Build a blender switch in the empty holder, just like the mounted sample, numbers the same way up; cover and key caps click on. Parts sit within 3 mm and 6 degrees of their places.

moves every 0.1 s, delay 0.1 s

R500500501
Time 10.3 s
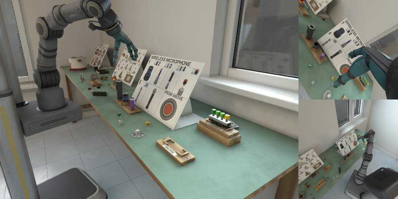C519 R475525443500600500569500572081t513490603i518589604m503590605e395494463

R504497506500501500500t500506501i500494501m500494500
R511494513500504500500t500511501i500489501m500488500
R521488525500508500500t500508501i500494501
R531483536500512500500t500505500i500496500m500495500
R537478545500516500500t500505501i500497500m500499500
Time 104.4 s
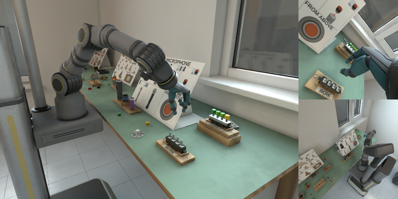C519 R526562396504600503589495546012t513522605i513557606m505537562e447504434

hold
B499496500
B498488500
B497478500
B496468500
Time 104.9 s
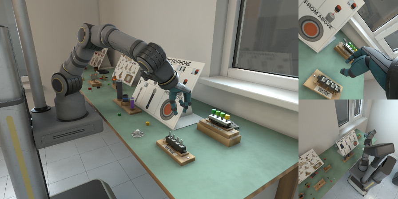C519 R527562392504600503589495546012t513522605i513557606m505536563e449504430

B495459500
B493450500
B492443500
B491437500
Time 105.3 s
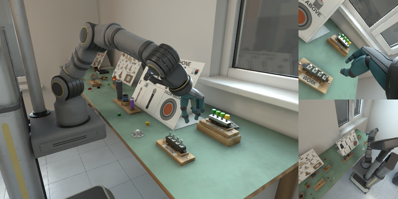C519 R535562375504600503589495546012t513522605i513557606m505536563e457504412

R501500500 B491432501
B491429501
B490428500
B490428500
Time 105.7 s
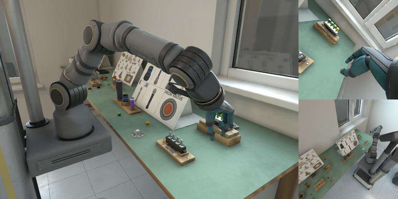C519 R548562349504600503589495546012t513522605i513557606m505536563e469504387

B490429500
B491432500
B491437500
B492443501
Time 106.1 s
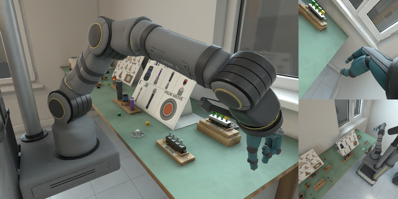C519 R559562323504600503589495546012t513522605i513557606m505536563e480504361

B493450501
B495459500
B496468500
B497478500
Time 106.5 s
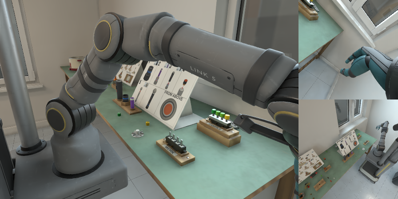C519 R566562308504600503589495546012t513522605i513557606m505536563e487504348

B498488500
hold
hold
hold
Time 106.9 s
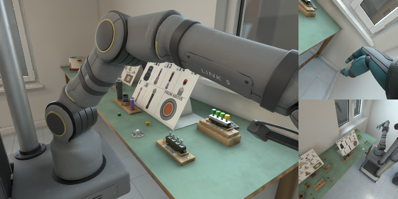C519 R568562304504600503589495546012t513522605i513557606m505536563e489504342

hold
R501500502t500501500
R505500513500501500500t500495500i500505500
R511501526500502500500
R519503546500503500500
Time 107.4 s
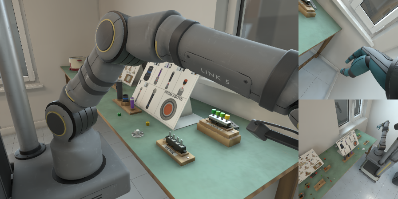C519 R568562306504600503589495546015t512520605i513559606m505536563e489503344

R526504562499505500500
R531505574499506500500
R533505581499507500500
R533506583500508500500
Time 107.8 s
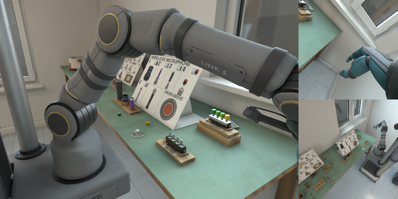C519 R575563322504600503591495542019t512517605i513562606m505536563e488500350

R531506585500508500500
R528508585500508500500
R524509586500508500500
R520511587500508500500
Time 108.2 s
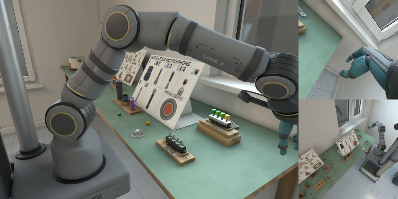C519 R585565348504600502594496534019t512517605i513562606m505536563e489499361

R516513588500508500500
R511514589499508500500
R507515589499508500500
R503517589499507500500
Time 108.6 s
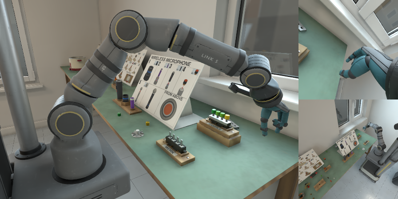C519 R590569376503600502597497525019t512517605i513562606m505536563e490501373

R501518588500507500500e498520553
R500518588500506500500
R499518587500506500500
R498520583500505499500
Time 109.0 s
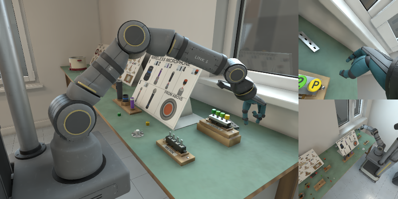C519 R591575407503600501599497517019t512517605i513562606m505536563e490509393

R498522574500504499500
R499523556500503499500
R499522537
R500515519
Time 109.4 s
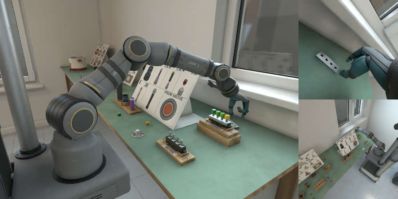C519 R590582429503600500599497512019t512517605i513562606m505536563e490519404

R500508508
hold
hold
hold
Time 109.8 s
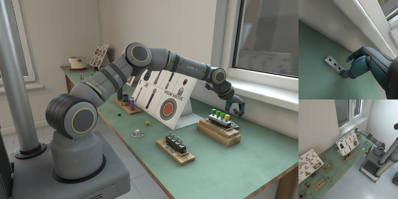C519 R590585433503600500599497512019t512517605i513562606m505536563e490521405

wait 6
R500500498
hold
hold
hold
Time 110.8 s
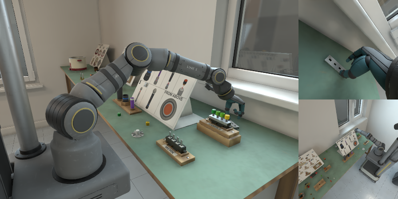C519 R590585432503600500599497512019t512517605i513562606m505536563e490521405

hold
R500508499
R499516499500500501500
R499522499
R499520499
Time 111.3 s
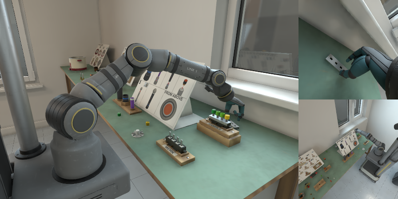C519 R590589432503600500599497512019t512517605i513562606m505536563e490522405

R500513499
R500507499
hold
Rt500504500i500496500
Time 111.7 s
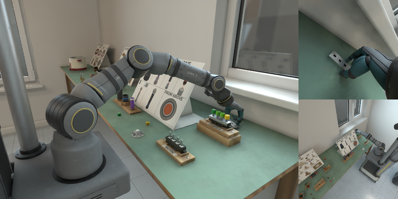C519 R590592432503600500599497512019t513517605i513562606m505536563e491523406

Rt500506500i500493500
hold
Rt500506500i500493500
Rt500506500i500493500
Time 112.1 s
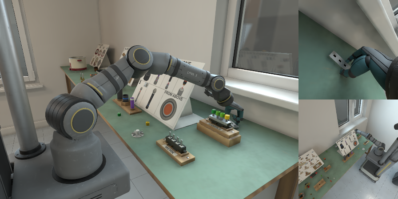C519 R590592432502600500599498512013t512520605i513555606m505536563e491523406

Rt500506500
Rt501506498i501494498
Rt501512497i502489496m500500498
Rt502517495i503485494m500500497
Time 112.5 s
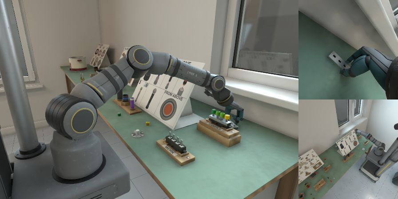C519 R590592432502600500599498512012t512520605i513552606m505536562e491523406

Rt501518495
Ri502485495m500500497
Rm500500497
Rt502517495
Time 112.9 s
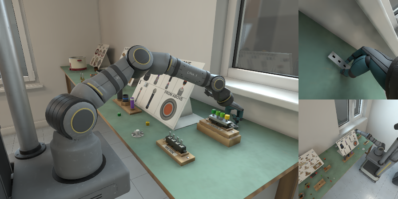C519 R590592432502600500599498512011t512521605i514552606m505536559e491523406

Rm500500497
hold
hold
R501490498m500500498
R502478494
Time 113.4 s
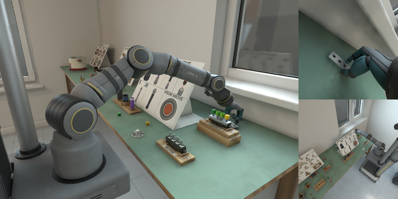C519 R590592432502600500599498512011t512521604i513552606m506536556e491523406

R506465479500499499500
R510459462500497500500i502484494m500501498
R515459446500496500500
R518460436499495500500
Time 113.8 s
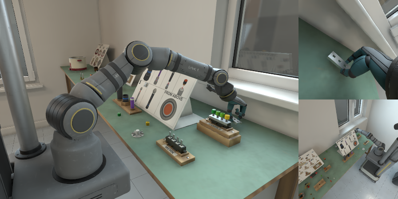C519 R592582425503600500599497514011t512521604i513552606m506537554e491516400

R518461431499494500500
R517461428499493500500e510484461
R512462427499492500500
R505463428499491500500
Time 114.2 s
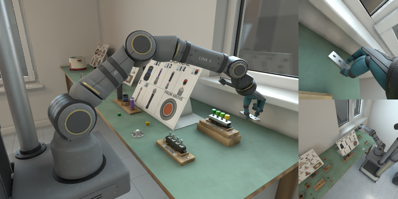C519 R597572407503600499598497519011t513521604i513552606m506538553e494511390

R488467433498491499500
R471473438498491499500
R456480442498491499500
R450486442499491500500
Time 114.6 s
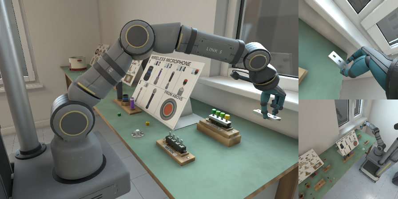C519 R596561385504600498596497529011t513521604i513552606m506538553e492504378

R455490436499491500500
R465492430498491501500
R476492426498492501500
R483493427499493500500
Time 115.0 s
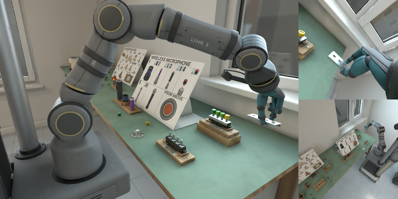C519 R581557365505600497592496538011t513521604i513552606m506538553e481494368

R489493437499494500500
R492495451499495500500
R496496470
R498498484
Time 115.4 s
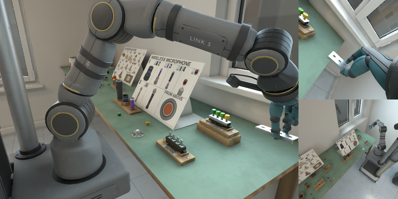C519 R577555343505600496589497545011t513521604i513552606m506538553e482495360

hold
hold
hold
R500500501
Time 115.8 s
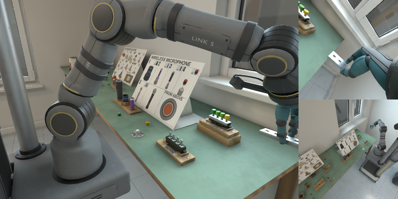C519 R577554340505600496589497546011t513521604i513552606m506538553e482495360

B499502500
B495510500
B490522500
B485535500
B481545500
